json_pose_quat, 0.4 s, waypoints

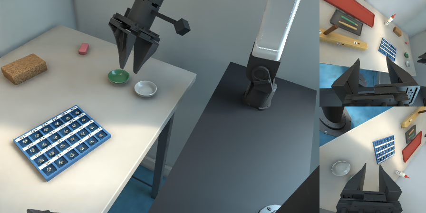R 346 -168 130, 16 55 -82, 51 66 55, 36. L 254 221 151, 74 -30 -60, 15 -80 58, 75. Camera 95 251 488, 27 -66 -70, -89 -45 8
{"right": {"position": [0.346, -0.168, 0.130], "rotation": [0.004, -0.276, -0.912, -0.303], "gripper": 0.036}, "left": {"position": [0.254, 0.221, 0.151], "rotation": [0.251, 0.875, 0.191, 0.367], "gripper": 0.075}}

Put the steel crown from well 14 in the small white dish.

{"right": {"position": [0.368, -0.131, 0.120], "rotation": [-0.073, -0.022, -0.962, -0.260], "gripper": 0.026}}
